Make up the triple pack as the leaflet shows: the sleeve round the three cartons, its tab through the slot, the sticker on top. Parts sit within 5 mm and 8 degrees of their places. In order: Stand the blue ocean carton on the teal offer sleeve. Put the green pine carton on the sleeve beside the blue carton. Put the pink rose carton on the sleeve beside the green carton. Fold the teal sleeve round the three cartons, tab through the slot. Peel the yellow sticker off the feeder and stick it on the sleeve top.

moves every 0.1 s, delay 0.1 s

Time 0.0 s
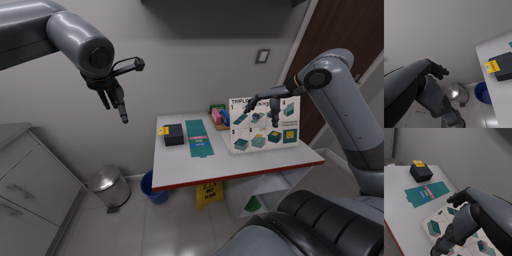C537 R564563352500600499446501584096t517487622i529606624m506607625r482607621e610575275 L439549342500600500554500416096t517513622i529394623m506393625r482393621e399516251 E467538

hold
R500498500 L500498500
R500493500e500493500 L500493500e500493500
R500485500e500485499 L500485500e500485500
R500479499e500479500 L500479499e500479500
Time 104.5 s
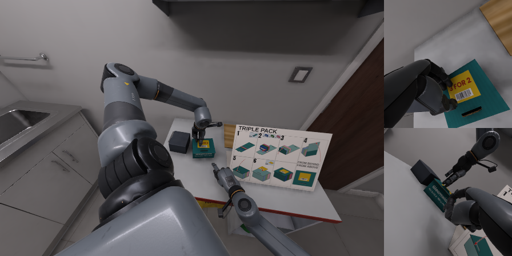C542 R532650328498584553471448580000t536577595i529610620m506540565r487537559e587592213 L510638376498595468517469407028t516476624i525433623m506430624r487460567e445536345 E557543

L498508503488500501500i502482503
L498509502490500501500i502480503
hold
Li502478502
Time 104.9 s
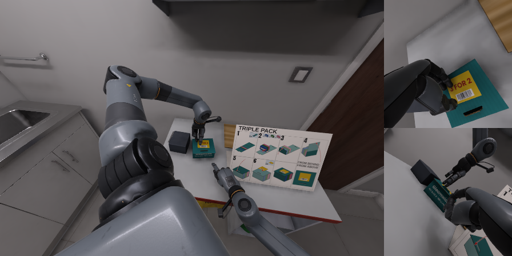C542 R532650328498584553471448580000t536577595i529610620m506540565r487537559e587592213 L510638377498589455517456412028t516476624i525435624m506430624r487460567e446538346 E557543

Li502477502
Li502476502
L499510499t500496500i501489502m500502500
L499509498503502501500i500498501m500501500
L500509497507504500500t501487497i500504499m500506498r500500498
L501507496511505499500t502478493i499509498m500510497r500500497
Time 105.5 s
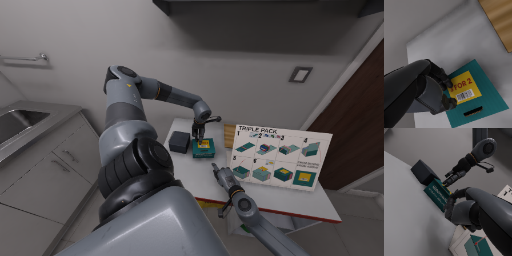C542 R532650327498585553471448580000t536577595i529610620m506540565r487537559e587592213 L510638376498590457516458411024t517474624i525436624m506431624r487460567e445538345 E557543

L501504494514507498500t502480493m500509497r500500497
L501502494516507498500t499510503i501491503m500497503r500500502
L502500495516507498500i501487503m500494503
L502500496516507498500i501486503
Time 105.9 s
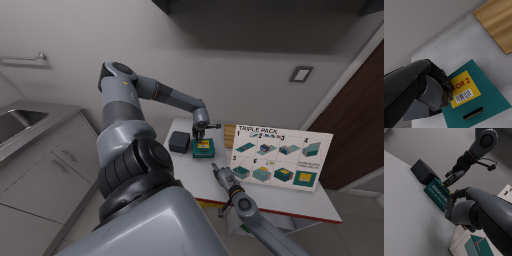C542 R532650327498585553471448581000t536577595i529610620m506540565r487537559e587592212 L510640375497597476507476403000t518458619i524443622m506439622r487460565e443535343 E557543

L502501498516507498500i501488503
L504502499511505498500i501490502
L507503499506503499500
L511503499503501500500i500496500
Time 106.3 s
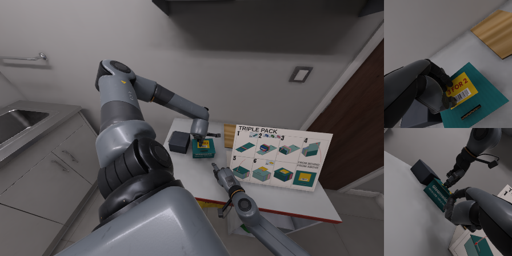C542 R532650327498585553471448581000t536577595i529610620m506540565r487537559e587592213 L512639375500600497497497400024t516473624i526431626m506434625r487460567e443534343 E557543

L516503499i500498500
L518502500i500501500
L518501500
L514495500i500502500
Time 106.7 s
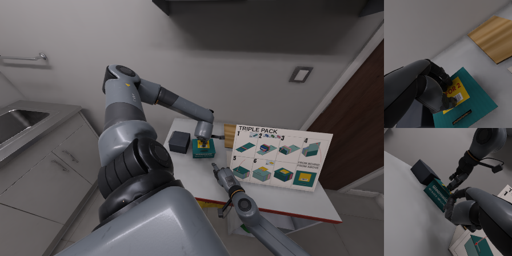C542 R532650327498585553471448581000t536577595i529610620m506540565r487537559e587592213 L518639375500600501497501400025t516473624i526429625m506434625r487460567e445538345 E557543

L510486500i500503500
L506471500i500504500
L502460499i500503499
L500459500
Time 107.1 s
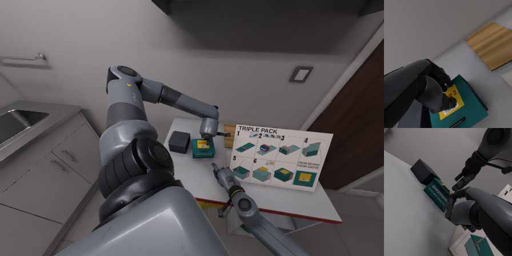C542 R532650327498585553471449581000t536577595i529610620m506540565r487537559e587592212 L522633374500600500496500400023t516473624i525432625m506434625r487460567e446537344 E557543

R500500499 L501466500
L500481500
hold
hold
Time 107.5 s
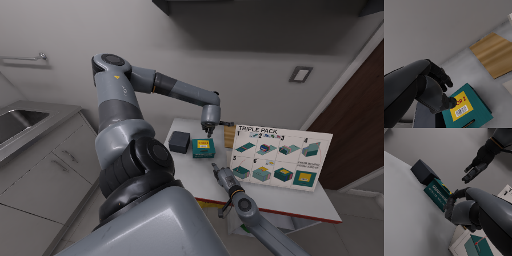C542 R532650327498585553471448581000t536577595i529610620m506540565r487537559e587592213 L522619374500600500496500400023t516473624i525434624m506434625r487460567e443529341 E557543

hold
hold
hold
hold
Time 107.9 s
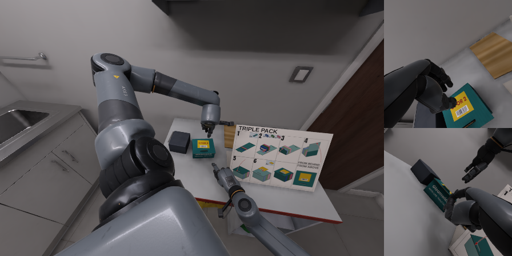C542 R532650327498585553471448581000t536577595i529610620m506540565r487537559e587592212 L522619374500600500496500400023t516473624i525434624m506434625r487460567e443529341 E557543

hold
hold
hold
hold
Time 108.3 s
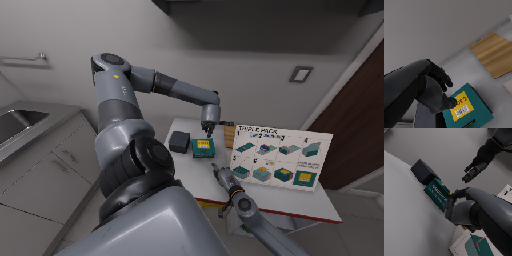C542 R532650327498585553471449581000t536577595i529610620m506540565r487537559e587592212 L522619374500600500496500400023t516473624i525434624m506434625r487460567e443529341 E557543

hold
hold
hold
hold
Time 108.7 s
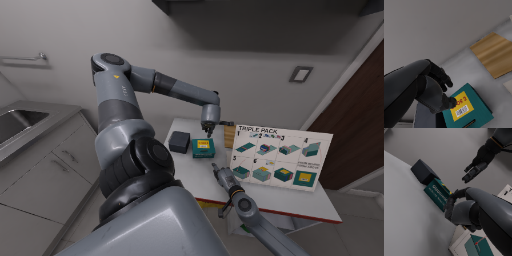C542 R532650327498585553471449581000t536577595i529610620m506540565r487537559e587592212 L522619374500600500496500400023t516473624i525434624m506434625r487460567e443529341 E557543

done
